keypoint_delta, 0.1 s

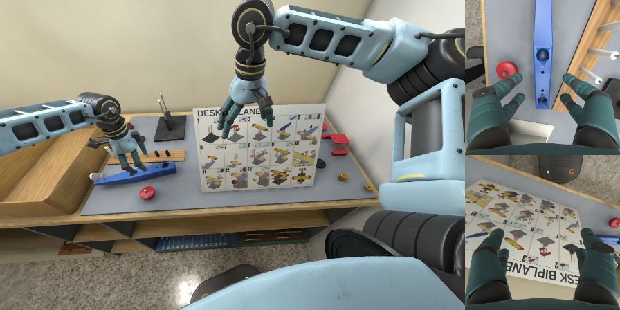R 36 290 347, 0 100 0, -94 0 -35, 112, tips 19 -66 131, 19 66 131, -19 66 131, -19 -66 131. L -332 462 353, 0 100 0, -30 0 96, 60, tips 19 38 131, 19 -38 131, -19 -38 131, -19 38 131. Base. Head -21 50. Camera 574, 0 77 64, 100 0 0

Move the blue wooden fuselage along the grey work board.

R500500500 L496511500498499505500500496t500500500i500500500m500500500r500500500
